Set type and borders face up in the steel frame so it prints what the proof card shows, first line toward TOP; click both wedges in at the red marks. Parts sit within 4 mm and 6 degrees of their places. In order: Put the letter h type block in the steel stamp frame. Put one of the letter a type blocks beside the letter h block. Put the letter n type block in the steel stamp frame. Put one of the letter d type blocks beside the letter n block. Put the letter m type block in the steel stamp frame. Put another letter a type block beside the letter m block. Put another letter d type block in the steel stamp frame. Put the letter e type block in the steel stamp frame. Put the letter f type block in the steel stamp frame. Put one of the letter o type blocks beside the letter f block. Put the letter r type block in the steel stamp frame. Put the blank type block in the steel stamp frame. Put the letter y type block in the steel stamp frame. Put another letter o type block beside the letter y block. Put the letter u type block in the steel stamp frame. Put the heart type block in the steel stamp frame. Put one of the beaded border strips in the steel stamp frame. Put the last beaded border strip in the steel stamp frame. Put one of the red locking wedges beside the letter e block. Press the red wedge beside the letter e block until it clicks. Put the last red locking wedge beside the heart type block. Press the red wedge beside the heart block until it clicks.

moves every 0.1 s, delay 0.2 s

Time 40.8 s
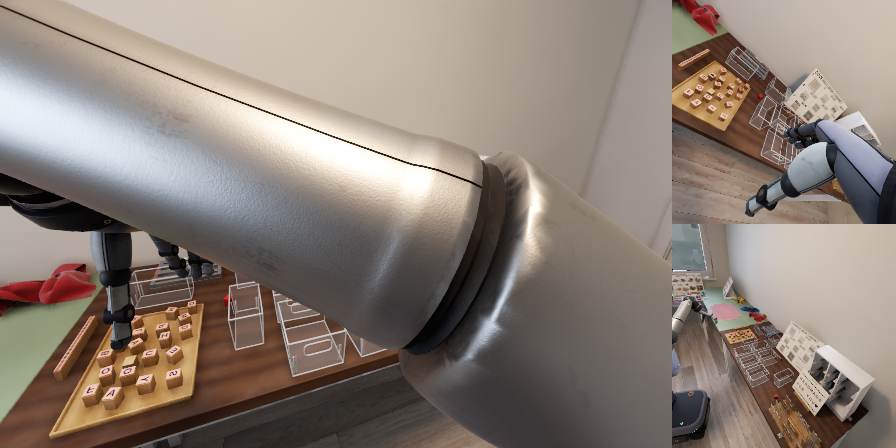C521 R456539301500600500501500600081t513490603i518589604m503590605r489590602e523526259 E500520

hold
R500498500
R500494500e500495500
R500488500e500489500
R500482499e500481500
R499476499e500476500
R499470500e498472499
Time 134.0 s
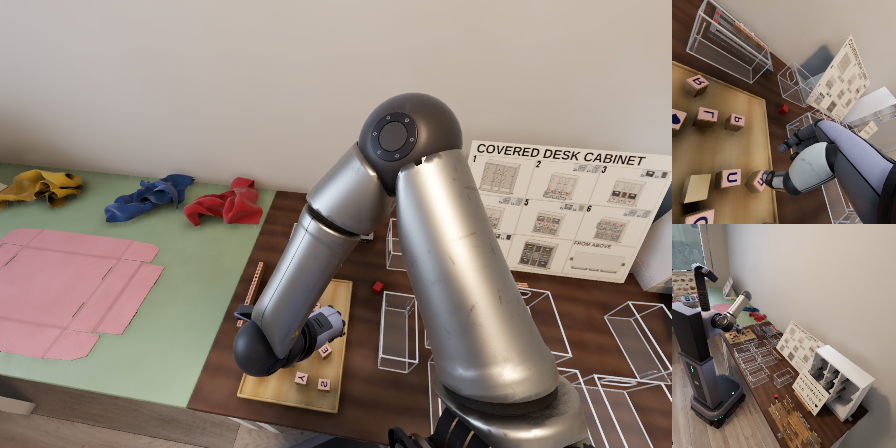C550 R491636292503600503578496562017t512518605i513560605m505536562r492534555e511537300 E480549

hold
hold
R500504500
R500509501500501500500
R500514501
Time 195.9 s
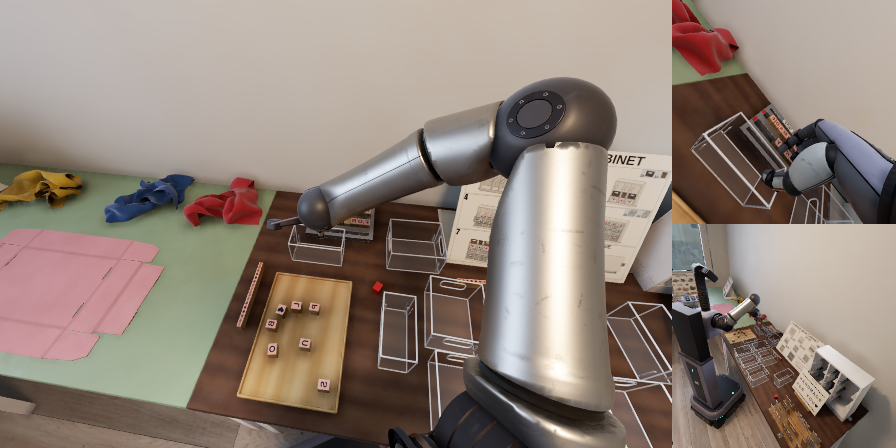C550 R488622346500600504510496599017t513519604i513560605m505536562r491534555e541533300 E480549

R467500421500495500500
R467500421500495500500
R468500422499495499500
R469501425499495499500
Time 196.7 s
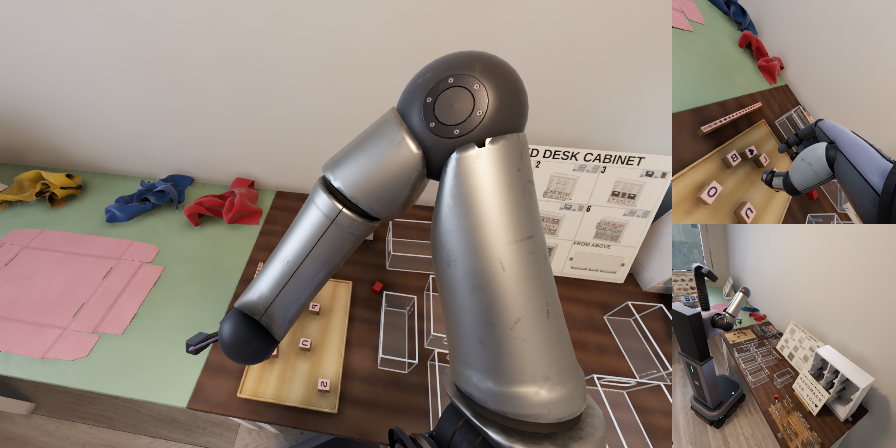C550 R468623298500600504499496600017t513519604i512560605m505536562r491534555e518526294 E480549

R495539487
R498538495
R499529498
R500517499
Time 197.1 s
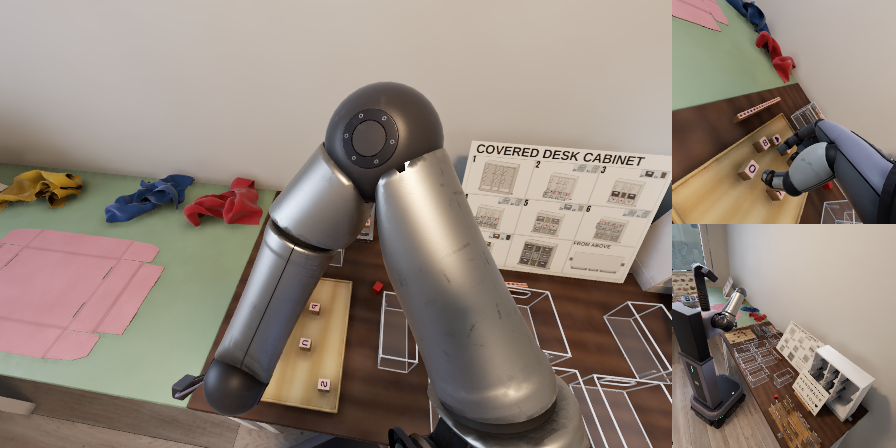C550 R464632290500600503497497600017t513519604i512560605m505536562r491534555e505531293 E480549

R500508500
hold
hold
hold
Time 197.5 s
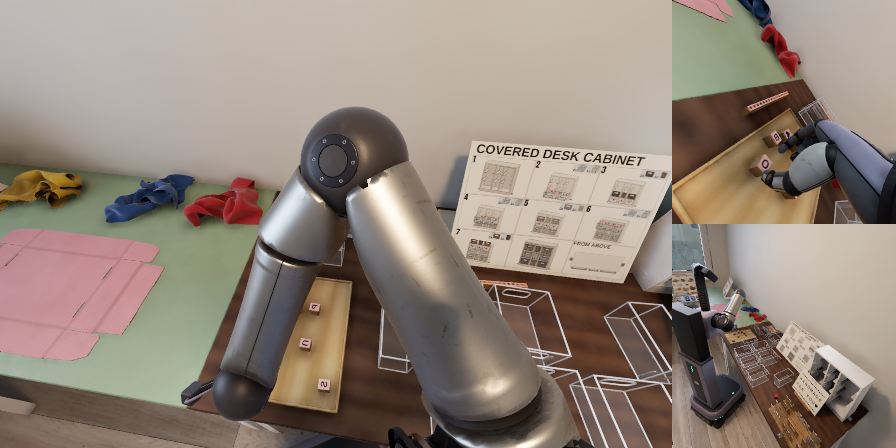C550 R464638290500600503497497600017t513519604i512560605m505536562r491534555e500536294 E480549

hold
hold
R500500500
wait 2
R501504501
R501509501
R501514501
R500517500
R500515500
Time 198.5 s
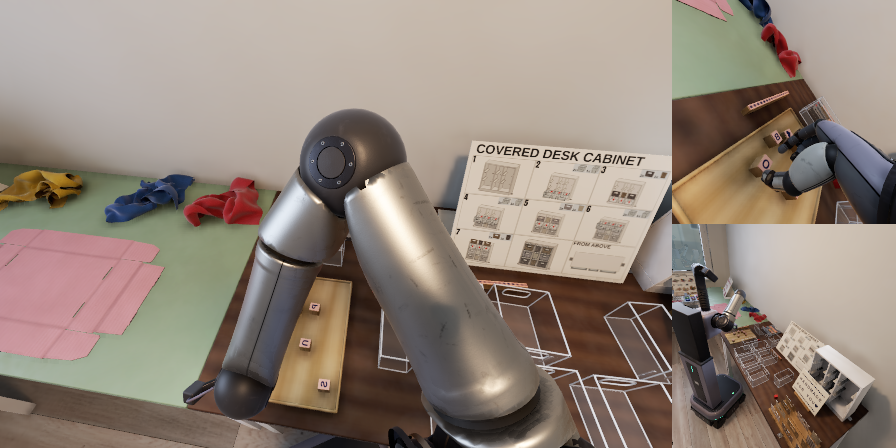C550 R464639290500600503497497600017t513519604i512560605m505536562r491534555e499537295 E480549

R500512500
R500507500
hold
hold
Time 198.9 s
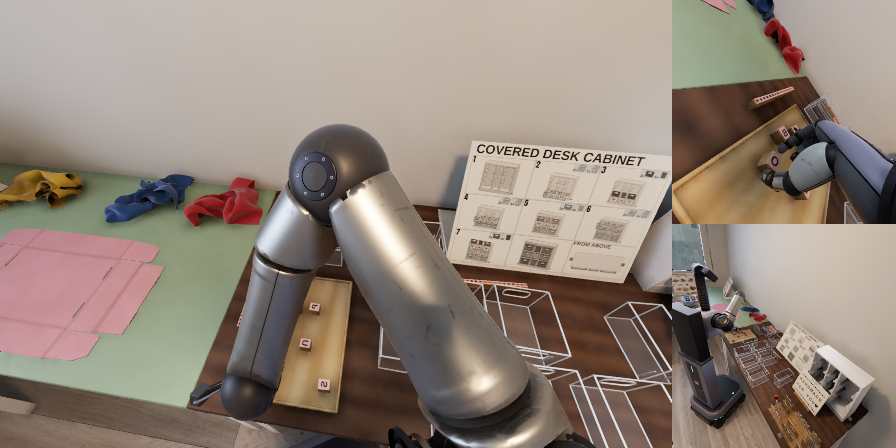C550 R465644290500600503497497600017t513519604i512560605m505536562r491534555e496540295 E480549

hold
hold
Rt500505500i500497500
hold
Ri500496500
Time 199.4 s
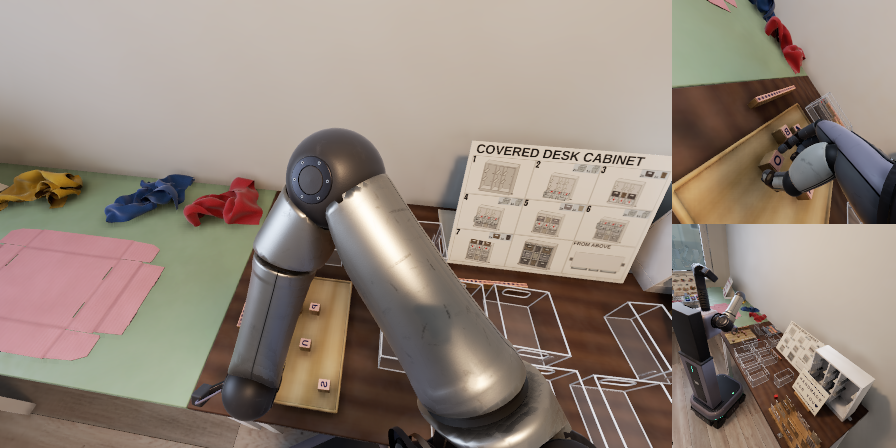C550 R464645290500600503497497600017t513519604i512560605m505536562r491534555e496541295 E480549

Rt500504500i500496500
hold
Rt499501500i500498500
Rt500503499i501497499
Rt500507498i501493498m500500498r500500498
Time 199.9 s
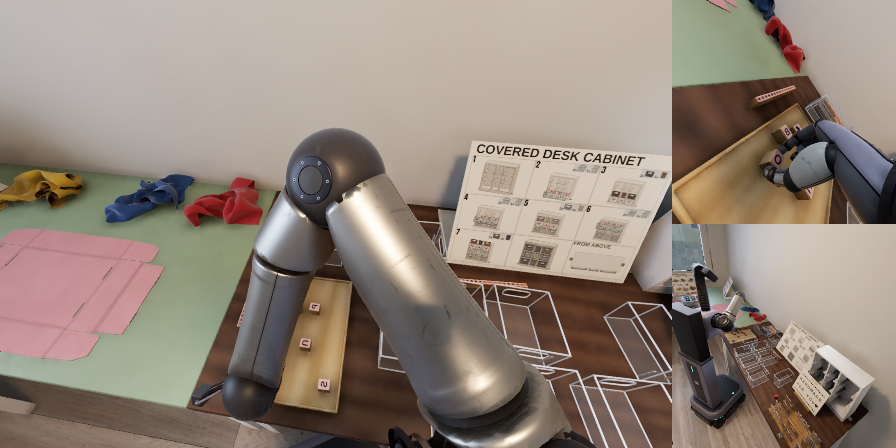C550 R464645290500600503497497600010t513524604i513556605m505536562r491534555e496541295 E480549

Rt501510497i502490497m500500497
Rr500500497
R500494499t501510497m500500497
R500484499i501490498m500500497r500500498
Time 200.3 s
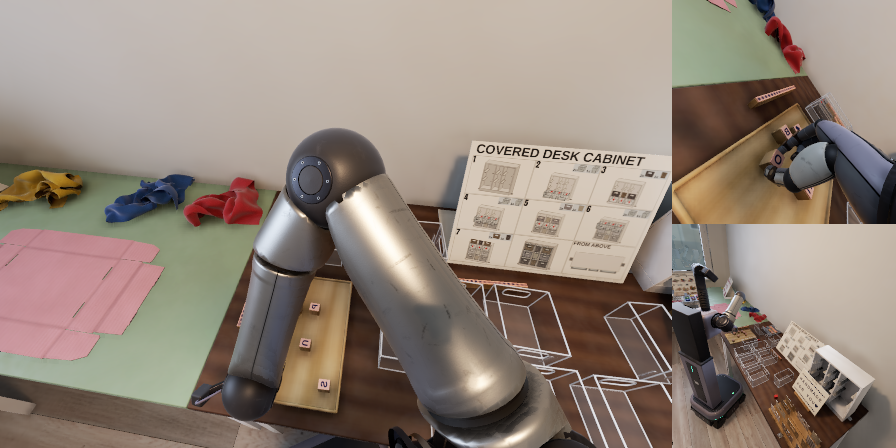C550 R464645290500600503497497600008t513525604i513555605m505536561r491534554e496541295 E480549

R500467500r500500498
R500451500m500500497r500500498
R500441501
R501438503i501490497m500500497r500501498
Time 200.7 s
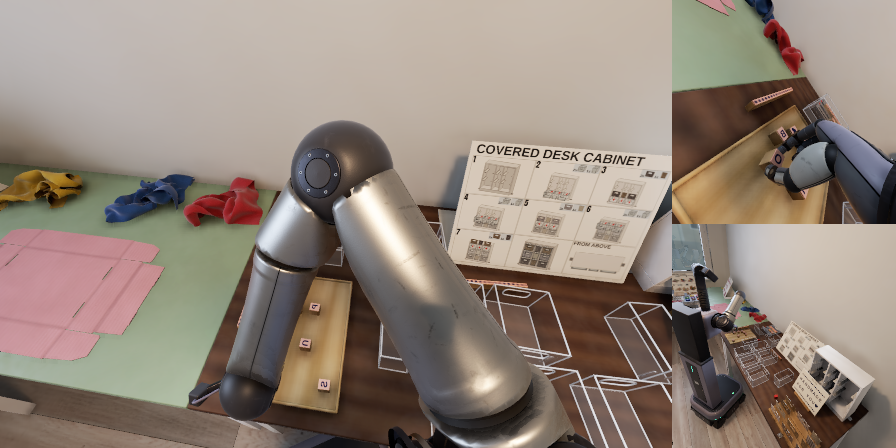C550 R465641290500600503497497600008t513525604i513555605m506537557r492534551e498538295 E480549

R504447512501501500500
R509464527e546484501
R515481546500503500500m500501499r500501498
R521492564500504500500
